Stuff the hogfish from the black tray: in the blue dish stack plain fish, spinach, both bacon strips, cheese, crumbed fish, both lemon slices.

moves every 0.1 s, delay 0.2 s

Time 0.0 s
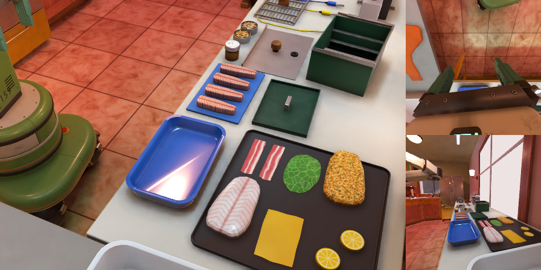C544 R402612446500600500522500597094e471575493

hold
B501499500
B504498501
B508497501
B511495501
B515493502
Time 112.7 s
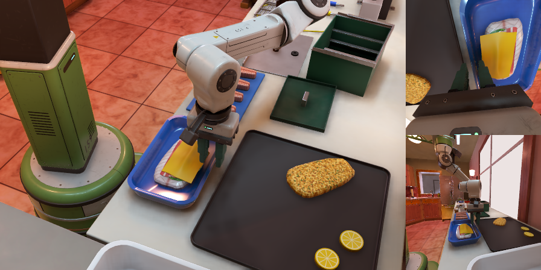C544 R509661404500600500407500536026e561604474

hold
R500500500
R501500501501500500510
R510500510
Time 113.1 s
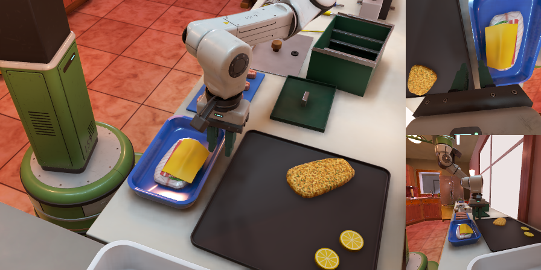C544 R511657405500600500407500536026e562603475

R520501521
R529501532e511492544
R535502538
R538502540
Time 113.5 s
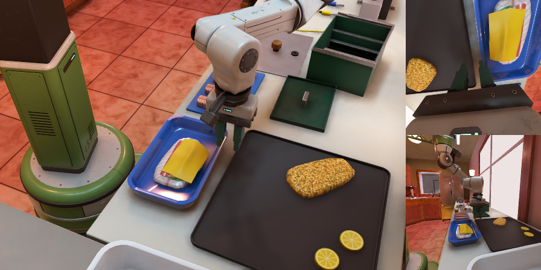C544 R519658414500600500407500536036e565601486

R538501540
R537501540
R537502540
R537502540
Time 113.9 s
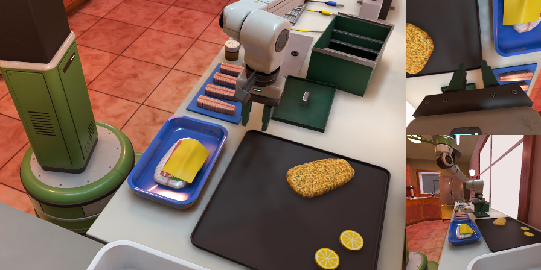C544 R536658431500600500407500536036e569592510

R538501540e492477549
R538501540
R538501540500501500500
R538503540
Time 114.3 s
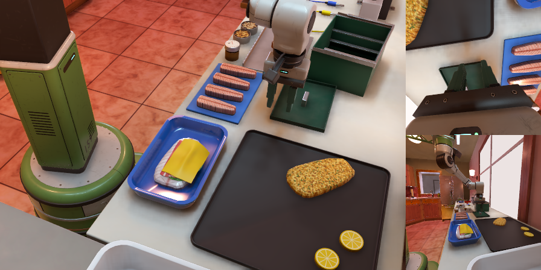C544 R552659448500600500407499536036e566581531

R536507538
R528518528
R520528517
R511527508
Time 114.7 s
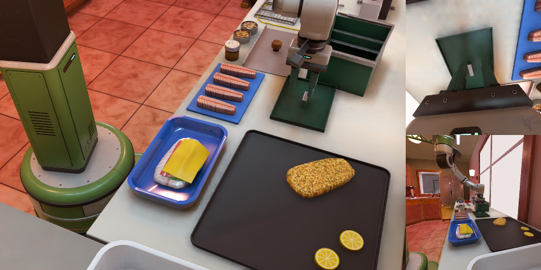C544 R567663464499600500407499537036e561573543

R504519503
R500510500
hold
hold
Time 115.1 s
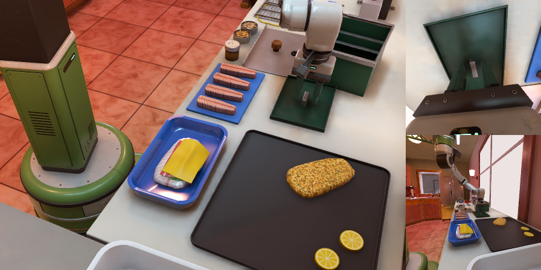C544 R570672466499600500407499537036e560577543

R500499500500500499497
hold
R499500500
R499500500500500500497
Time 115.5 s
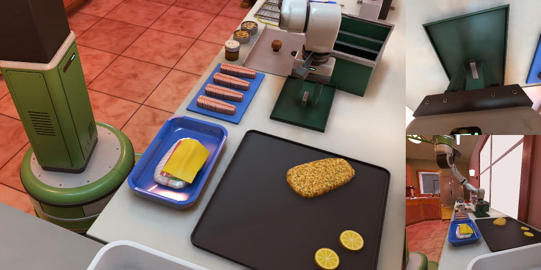C544 R570672466500600500407500537033e560578543

hold
R500500500500500500497
hold
R500500500500500500497
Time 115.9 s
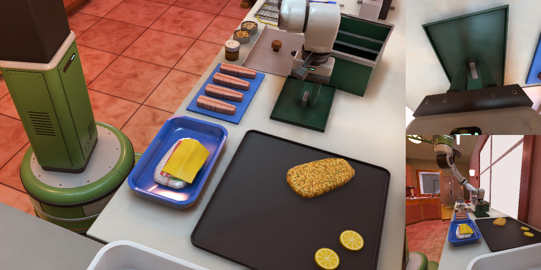C544 R570672466500600500407500537027e559578543

hold
R500499500500500500497
hold
R500499500500500500497
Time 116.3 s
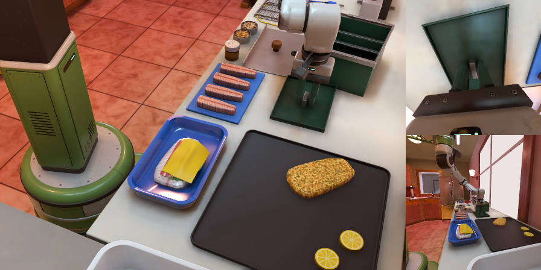C544 R570672466500600500407500537021e559578543

R500500500
R500500500500500500497
hold
R500500500500500500497
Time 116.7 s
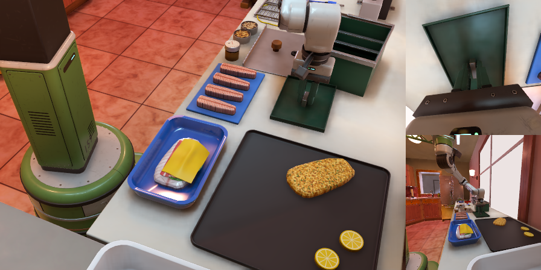C544 R570672466500600500407500537015e559578543

hold
R500499500500500500497
hold
hold
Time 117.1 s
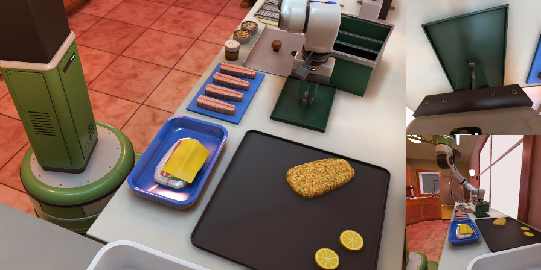C544 R570672466500600500407500537011e559578543

R498500499
R493500497
R486499495
R482499494
R481500494
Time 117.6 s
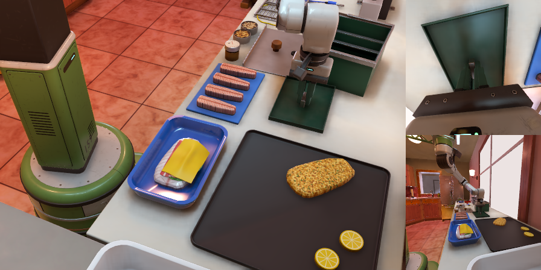C544 R567672465500600500407500537011e559579543

R483500494
R484499494500500500525
R490499497
R496500499
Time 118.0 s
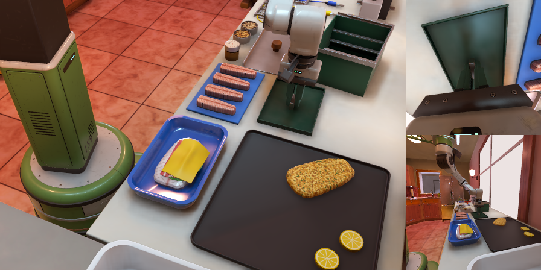C544 R560672462500600500407500537011e559582542

hold
hold
hold
hold
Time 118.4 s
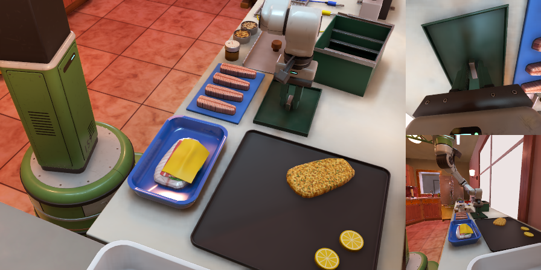C544 R559672462500600500407500537033e558582542

hold
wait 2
R500485499500504500500
R500472496500509500540
R503470482500513500540
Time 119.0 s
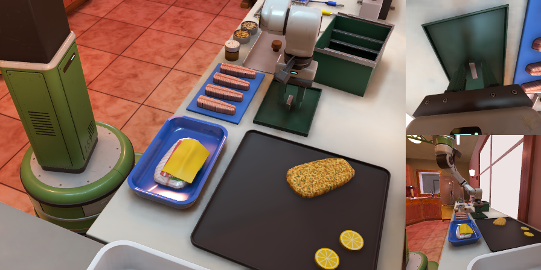C544 R559670462500600500408500539036e559580542

R506476466500516501540e525487469
R508486454500517501540
R509496449500517500540
R509500446500517500537
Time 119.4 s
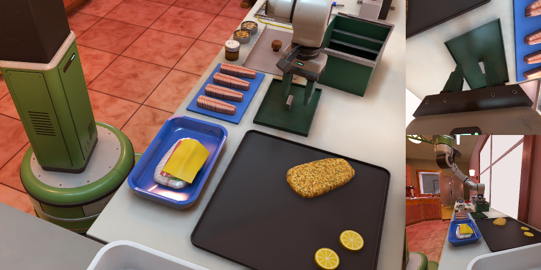C544 R561660449500600500419500559057e569574530

R509500446500517500500
R508500447500517500500
R509500447500517500500
R509500447499517500500
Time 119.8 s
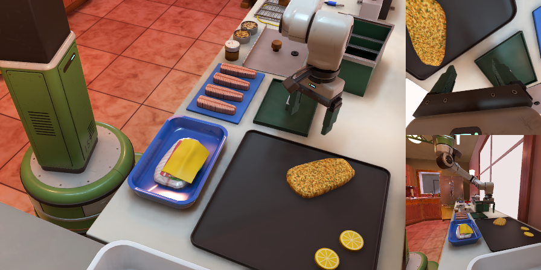C544 R565660426500600501437499578093e577573506

R509501449499516500500
R507506459499514499500
R505510471500511499500
R502509486500506500500
